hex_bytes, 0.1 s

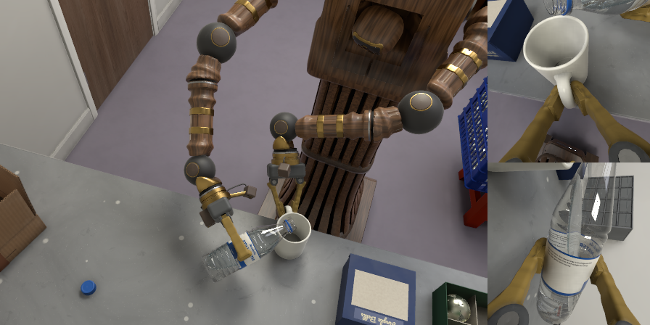R 36 788 360, 49 31 -82, -6 -92 -38, 56. L 146 829 486, 7 67 -74, -99 0 -10, 6. Camera 888, 4 79 61, 100 -5 0

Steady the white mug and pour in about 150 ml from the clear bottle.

80782180C7F780D7B9758800800800800800800F42
